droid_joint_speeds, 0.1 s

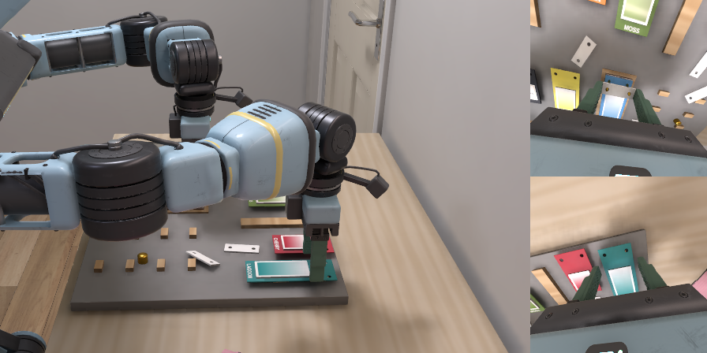R joints 132 22 -99 60 -81 89 -140, 662 -182 847, 0 0 -100, -4 -100 0, 65. L joints 128 22 -83 100 94 -98 76, 495 58 877, 1 0 -100, -4 -100 0, 55. Torso joints 286. Base. Camera 473 -1041 1410, 12 89 -44, 99 -12 3

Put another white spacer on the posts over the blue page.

[-0.04, 0.02, -0.01, 0.03, -0.02, -0.05, 0.01, 0.41, -0.13, 0.02, -0.07, 0.05, -0.14, 0.10, 0.02, 0.59, 0.000, 0.000, 0.000, 0.00]
